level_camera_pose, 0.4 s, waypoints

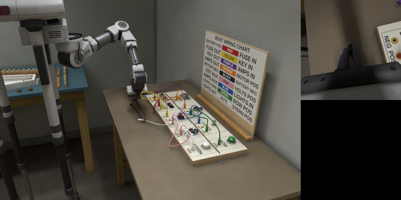R -99 656 1385, -17 80 57, 96 0 29, 11. Base. Camera 700, 0 43 90, 100 1 0
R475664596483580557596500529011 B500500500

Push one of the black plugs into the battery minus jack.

R469660609490597522590500543000
